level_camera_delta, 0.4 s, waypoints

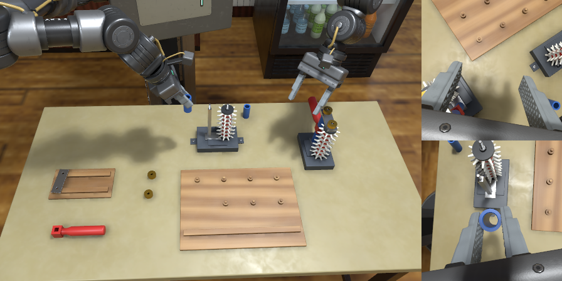R -55 680 654, 47 87 15, 29 0 -96, 22. L 262 673 640, -34 87 -37, -73 0 68, 68. Base. Camera 1672, 1 80 60, 100 -2 0

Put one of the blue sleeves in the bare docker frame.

R561500532500500499478 L500500500 B500500500
